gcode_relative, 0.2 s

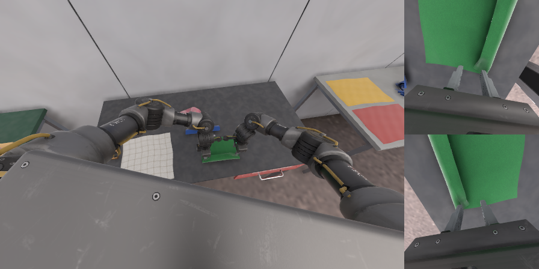R 491 -122 849, -1 0 -100, 94 35 0, 40. L 424 64 847, -1 0 -100, -94 -35 0, 40. Base. Head 12 60. Camera 115 14 1624, 49 10 -87, 21 -98 0

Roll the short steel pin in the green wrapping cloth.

T1 G91 G1 X-0.5 Y-0.2 Z3.4
T2 G91 G1 X-0.8 Y-0.2 Z3.5
